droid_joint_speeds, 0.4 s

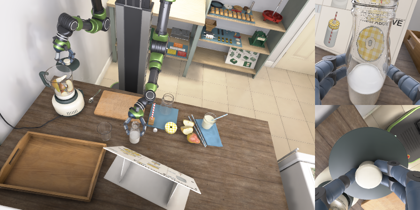R joints 10 -17 139 -13 -84 -162, 373 -299 203, 0 0 -100, -86 52 0, 23, tips 0 -21 144, 12 18 146, -12 20 145. L joints 1 5 66 100 -32 -9, 686 196 73, 95 16 -26, 17 -99 1, 54, tips 0 35 145, 12 -36 146, -12 -37 147. Torso joints 666. Base. Camera 1220 289 1010, -63 0 -78, -15 98 12

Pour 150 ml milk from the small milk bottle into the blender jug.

[-0.06, 0.75, 0.04, -0.09, -0.78, -0.13, 0.94, 0.000, 0.000, 0.000, 0.000, 0.000, 0.000, 0.000, 0.000, 0.000, -0.01, -0.09, 0.12, -0.05, 0.02, 0.07, 0.40, 0.000, 0.038, 0.000, 0.000, -0.031, 0.000, 0.000, -0.031, 0.000, 0.000, 0.000, 0.000, 0.000]
